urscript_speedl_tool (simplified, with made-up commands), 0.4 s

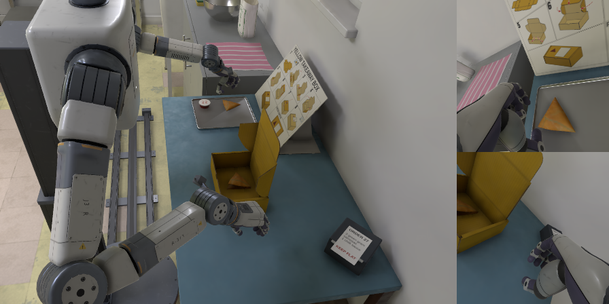R 116 828 613, 12 99 7, 87 -14 47, 28, tips 15 25 124, 21 68 125, 4 69 125, -13 69 121, -27 71 109. L 67 892 1396, 0 100 -1, -73 -1 -69, 30, tips 16 -16 107, 16 -78 107, 6 -44 74, -10 -40 66, -22 -39 59. Base. Camera 1761, 5 67 74, 100 -8 0

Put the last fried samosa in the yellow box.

right: speedl(in_tool([0.000, 0.000, 0.000, 0.00, 0.00, 0.00]), a=5)
right: rq_move(182)
right: set_thumb([0.000, 0.000, 0.000])
right: set_index([0.000, 0.000, 0.000])
right: set_middle([0.000, 0.000, 0.000])
right: set_ring([0.000, 0.000, 0.000])
right: set_little([0.000, 0.000, 0.000])
left: speedl(in_tool([-0.005, -0.005, 0.141, 0.00, 0.00, 0.03]), a=5)
left: rq_move(175)
left: set_thumb([0.000, 0.000, 0.000])
left: set_index([0.000, 0.000, 0.000])
left: set_middle([0.000, 0.000, 0.000])
left: set_ring([0.000, 0.000, 0.000])
left: set_little([0.000, 0.000, 0.000])
set_base([0.000, 0.000, 0.000])
